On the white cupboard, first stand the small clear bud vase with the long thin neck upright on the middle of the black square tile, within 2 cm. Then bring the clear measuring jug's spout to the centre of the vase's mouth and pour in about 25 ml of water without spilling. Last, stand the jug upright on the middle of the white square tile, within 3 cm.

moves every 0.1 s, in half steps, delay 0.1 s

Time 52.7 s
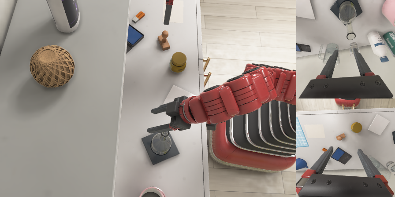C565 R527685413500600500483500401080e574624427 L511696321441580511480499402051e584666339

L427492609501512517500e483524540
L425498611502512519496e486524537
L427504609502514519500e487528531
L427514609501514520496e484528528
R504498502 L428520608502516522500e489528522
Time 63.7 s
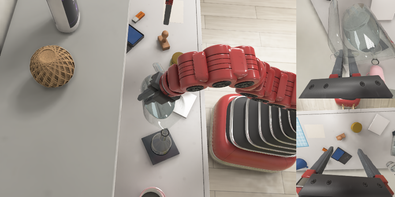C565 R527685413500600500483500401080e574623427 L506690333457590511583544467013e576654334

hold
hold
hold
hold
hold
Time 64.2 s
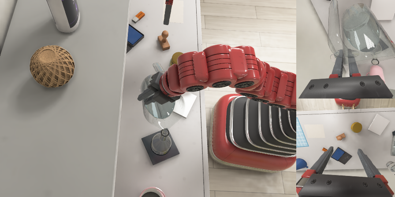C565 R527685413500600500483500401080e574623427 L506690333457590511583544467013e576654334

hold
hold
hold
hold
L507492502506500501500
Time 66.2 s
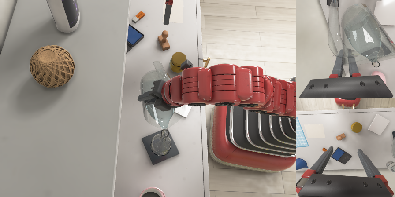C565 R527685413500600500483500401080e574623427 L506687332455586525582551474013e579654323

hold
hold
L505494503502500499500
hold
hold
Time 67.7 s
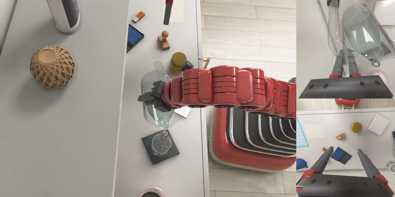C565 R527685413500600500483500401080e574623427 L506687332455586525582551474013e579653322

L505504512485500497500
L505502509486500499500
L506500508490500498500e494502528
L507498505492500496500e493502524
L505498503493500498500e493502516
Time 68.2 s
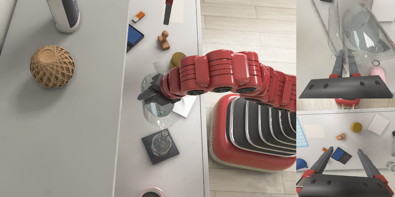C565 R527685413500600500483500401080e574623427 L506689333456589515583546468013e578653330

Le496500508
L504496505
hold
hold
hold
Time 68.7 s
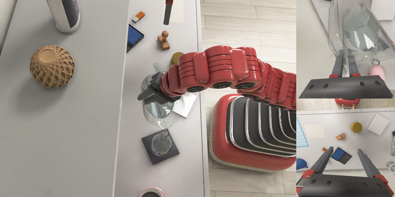C565 R527685413500600500483500401080e574623427 L506689333457589512583545467013e577653333

hold
hold
hold
hold
hold
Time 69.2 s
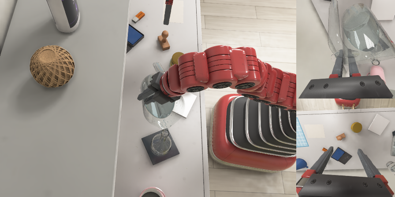C565 R527685413500600500483500401080e574623427 L506689333457589512583545467013e577653333

hold
hold
hold
hold
hold
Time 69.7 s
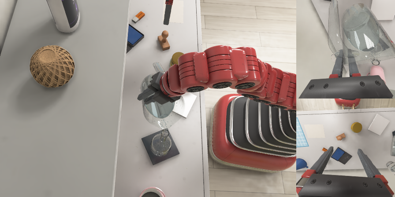C565 R527685413500600500483500401080e574623427 L506689333457589512583545467013e577653333

hold
hold
hold
hold
hold
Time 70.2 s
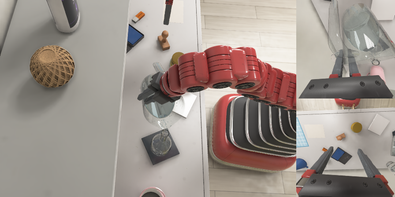C565 R527685413500600500483500401080e574623427 L506689333457589512583545467013e577653333

hold
hold
hold
hold
hold
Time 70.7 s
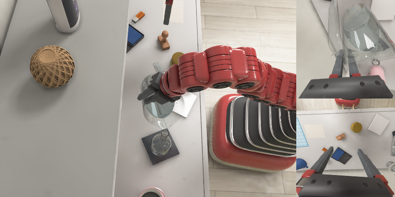C565 R527685413500600500483500401080e574623427 L506689333457589512583545467013e577653333

hold
hold
hold
hold
hold
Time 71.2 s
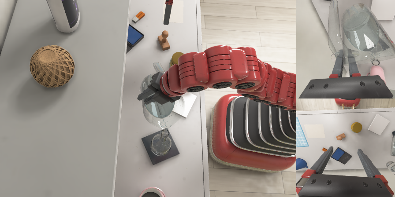C565 R527685413500600500483500401080e574623427 L506689333457589512583545467013e577653333

hold
hold
hold
hold
hold
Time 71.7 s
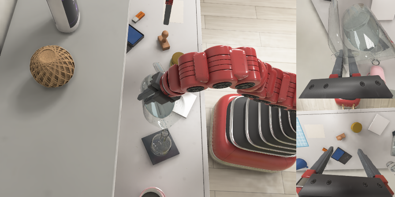C565 R527685413500600500483500401080e574623427 L506689333457589512583545467013e577653333

hold
hold
hold
hold
hold
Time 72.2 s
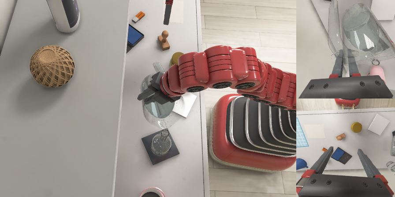C565 R527685413500600500483500401080e574623427 L506689333457589512583545467013e577653333

hold
hold
hold
hold
hold
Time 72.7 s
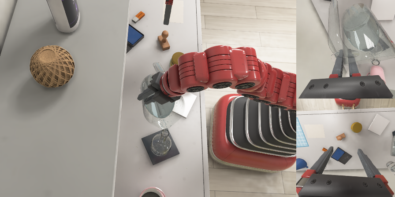C565 R527685413500600500483500401080e574623427 L506689333457589512583545467013e577653333

hold
hold
hold
hold
hold
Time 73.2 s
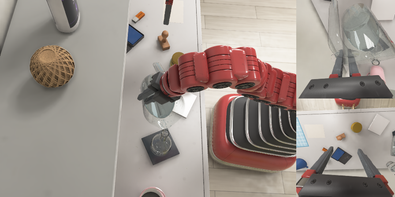C565 R527685413500600500483500401080e574623427 L506689333457589512583545467013e577653333

hold
hold
hold
hold
hold
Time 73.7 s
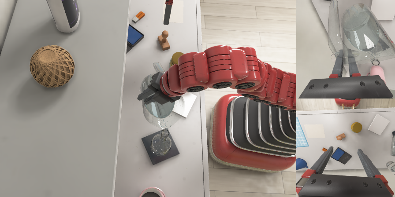C565 R527685413500600500483500401080e574623427 L506689333457589512583545467013e577653333

hold
hold
hold
hold
hold
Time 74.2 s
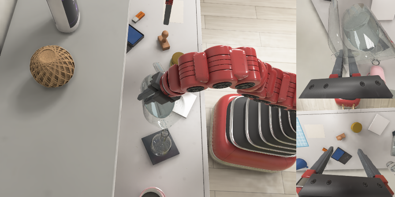C565 R527685413500600500483500401080e574623427 L506689333457589512583545467013e577653333

hold
hold
hold
hold
hold
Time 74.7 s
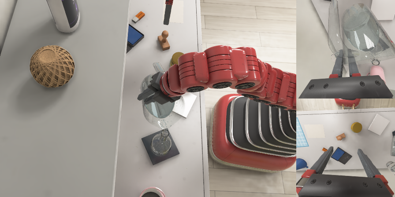C565 R527685413500600500483500401080e574623427 L506689333457589512583545467013e577653333

hold
hold
hold
hold
hold
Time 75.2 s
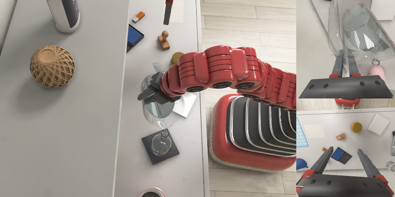C565 R527685413500600500483500401080e574623427 L506689333457589512583545467013e577653333

hold
hold
hold
hold
hold
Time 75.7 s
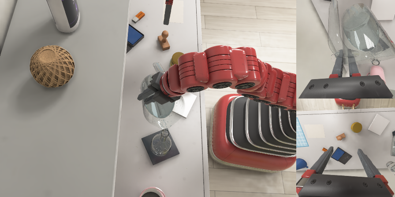C565 R527685413500600500483500401080e574623427 L506689333457589512583545467013e577653333

hold
hold
hold
hold
hold
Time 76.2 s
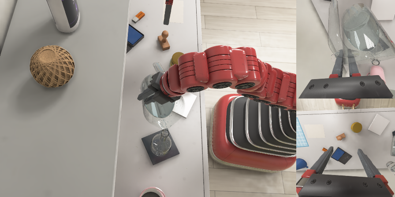C565 R527685413500600500483500401080e574623427 L506689333457589512583545467013e577653333

hold
hold
hold
L504496507495500497500
L503496513487500497500
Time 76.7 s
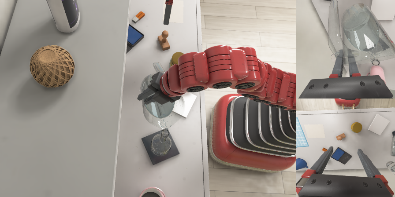C565 R527685413500600500483500401080e574623427 L506689333457589512583545467013e577653333

L503496526476500496500e492496563
L505496532469502497500e490502589
L515500540465506498500e498512611
L524504542463512499500e517520621
L540510545464520501500e535530631
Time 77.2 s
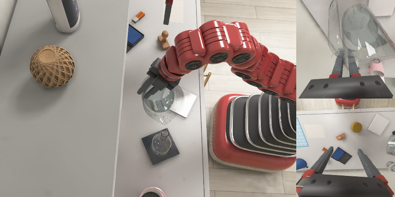C565 R527685413500600500483500401080e574623427 L506690339458590494582536456013e576653347

L548512546466526502500e544536635
L555516545466528502500e551538631
L555516545464528504500e554542626
L555516545464526504500e557548616
L555514545464526504500e555554605
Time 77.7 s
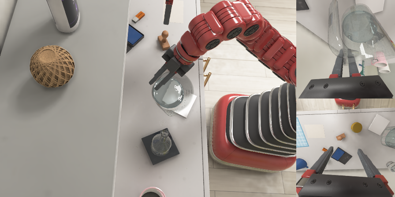C565 R527685413500600500483500401080e574623427 L515694348451585480570524433013e586661377

Re497502497 L554514546464528504500
L552512548464528504500
L552518548463528502500
L551526543464526504500
L542540535468520503500
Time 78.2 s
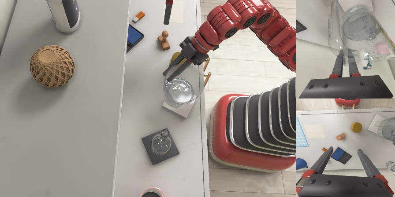C565 R527685413500600500483500401080e574623427 L526699358443576469553505415013e602671397

L532554526478514502500
L517558517486508501500
L510556510492504499500
L507540505
L507526502
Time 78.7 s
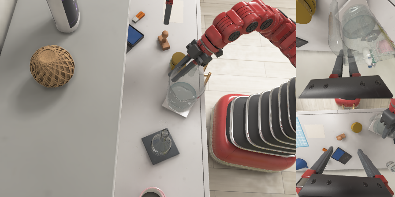C565 R527685413500600500483500401080e574623427 L531710363438570464545495411013e616682403

L506510501
hold
hold
hold
L502498499498500504521
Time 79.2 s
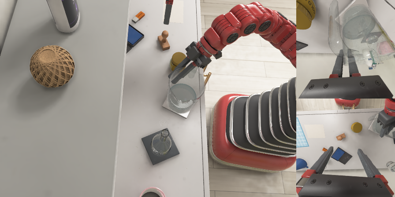C565 R527685413500600500483500401080e574623427 L531713363439570464545494411013e617685402

hold
hold
hold
L500498500500500500500
hold
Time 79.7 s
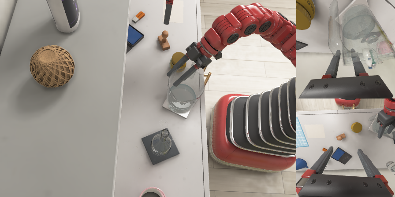C565 R527685413500600500483500401080e574623427 L531713363438569463545494411034e618686402

hold
L503496500
L507494502
L511488504
L519478510
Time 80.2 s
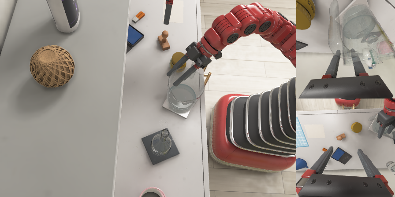C565 R527685413500600500483500401080e574623427 L531713363438569463545494411034e617686402

L531464516
L542452525500500500505
L550444526
L547438526500498500520
L539434522
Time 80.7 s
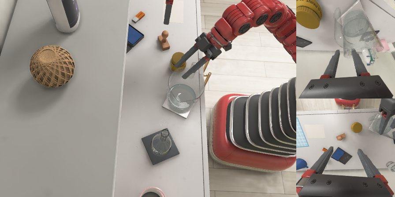C565 R527685413500600500483500401080e574623427 L539704368437569464545494411046e622682407

L530440517500498500507
L522456511
L514472504
hold
L504494499
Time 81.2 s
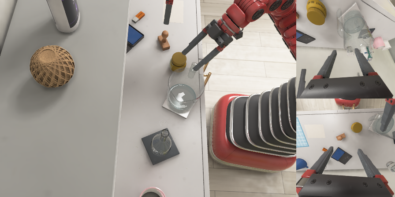C565 R527685413500600500483500401080e574623427 L544694371438569463546494411060e624676412

hold
hold
hold
L502498499
L500498497
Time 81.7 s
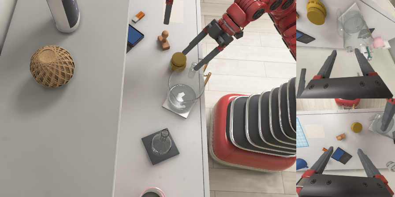C565 R527685413500600500483500401080e574623427 L544694371438569463546494411060e624675412

L499498496
hold
L502498499
hold
hold
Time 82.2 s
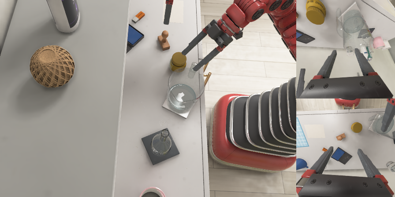C565 R527685413500600500483500401080e574623427 L543694370438569463546494411060e623675412

hold
hold
hold
hold
hold
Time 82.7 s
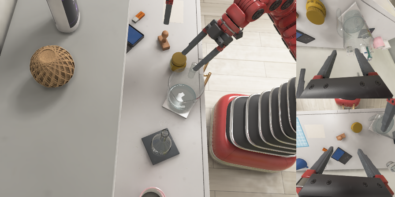C565 R527685413500600500483500401080e574623427 L543694370438569463546494411060e623675412

hold
hold
hold
hold
hold
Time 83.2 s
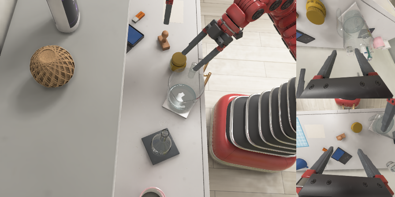C565 R527685413500600500483500401080e574623427 L543694370438569463546494411060e623675412

hold
hold
hold
hold
hold
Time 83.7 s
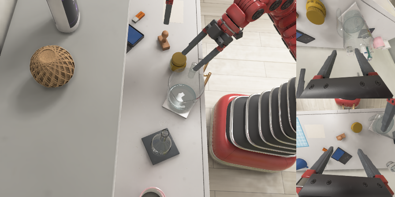C565 R527685413500600500483500401080e574623427 L543694370438569463546494411060e623675412

done
